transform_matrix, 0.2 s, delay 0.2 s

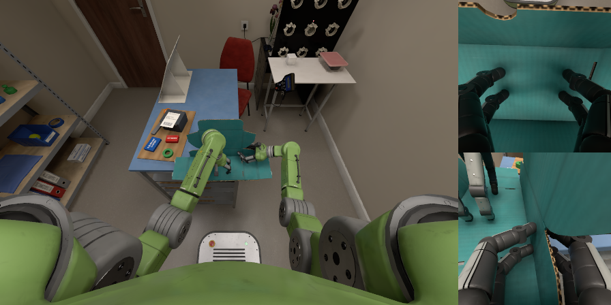R 544 -57 869, 19 90 -39, 98 -14 15, 0, tips 18 -3 141, 18 9 144, -18 5 143, -18 -8 143. L 452 59 857, 2 -1 -100, -3 100 -1, 78, tips 18 46 147, 18 -48 147, -18 -47 147, -18 45 147. Base. Head 0 57. Camera 95 2 1569, 54 0 -84, 0 -100 0
right matrix: -0.081 0.978 0.191 0.544 0.414 -0.141 0.899 -0.057 0.907 0.152 -0.394 0.869; gripper: 0.000; thumb: 0.018 -0.003 0.141; index: 0.018 0.009 0.144; middle: -0.018 0.005 0.143; ring: -0.018 -0.008 0.143
left matrix: -0.999 -0.031 0.025 0.452 -0.031 0.999 -0.007 0.059 -0.024 -0.008 -1.000 0.857; gripper: 0.078; thumb: 0.018 0.046 0.147; index: 0.018 -0.048 0.147; middle: -0.018 -0.047 0.147; ring: -0.018 0.045 0.147
base: 0.000 0.000 0.000
head: 0.002 0.998

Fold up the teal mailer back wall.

right matrix: -0.082 0.978 0.193 0.545 0.417 -0.142 0.898 -0.059 0.905 0.154 -0.397 0.860; thumb: 0.018 0.015 0.129; index: 0.018 -0.029 0.116; middle: -0.018 -0.028 0.118; ring: -0.018 0.028 0.117
left matrix: -0.993 -0.114 -0.008 0.450 -0.114 0.993 -0.017 0.060 0.010 -0.016 -1.000 0.869; gripper: 0.092; thumb: 0.018 0.059 0.146; index: 0.018 -0.055 0.148; middle: -0.018 -0.061 0.146; ring: -0.018 0.056 0.147
